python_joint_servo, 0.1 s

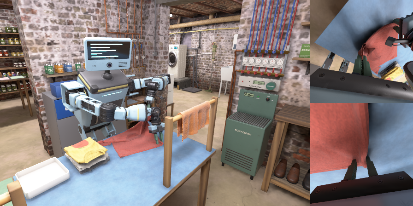R joints 111 -6 -94 62 66 -82 -95, 593 73 837, 30 -7 -95, 24 97 0, 28. L joints 133 62 -96 135 100 -69 107, 381 172 967, 8 -35 -93, 55 -77 33, 3. Torso joints 385. Base. Camera 1307 -733 1478, -65 69 -32, 73 69 1
right.servo_j([1.933, -0.111, -1.635, 1.080, 1.158, -1.429, -1.661])
right.gripper.move(0.028)
left.servo_j([2.316, 1.074, -1.678, 2.363, 1.752, -1.201, 1.874])
left.gripper.move(0.003)
torso.move(0.385)
base.move(0.000, 0.000, 0.000)

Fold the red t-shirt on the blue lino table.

right.servo_j([1.930, -0.111, -1.637, 1.078, 1.157, -1.426, -1.661])
right.gripper.move(0.024)
left.servo_j([2.316, 1.074, -1.678, 2.362, 1.752, -1.201, 1.873])
left.gripper.move(0.005)
